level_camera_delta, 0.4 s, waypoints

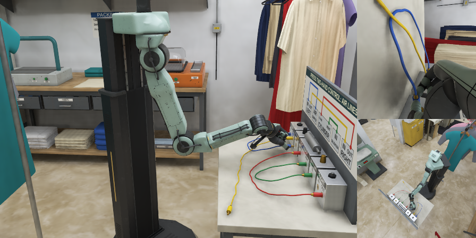R 513 669 1451, 78 63 -6, 7 0 100, 2, tips 22 40 128, 24 70 131, 8 53 79, -13 50 70. Base. Camera 707, -1 34 94, 100 2 0

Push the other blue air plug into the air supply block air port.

R501495504500504499498t501505498i501495498m501501497r500501497 B500500500
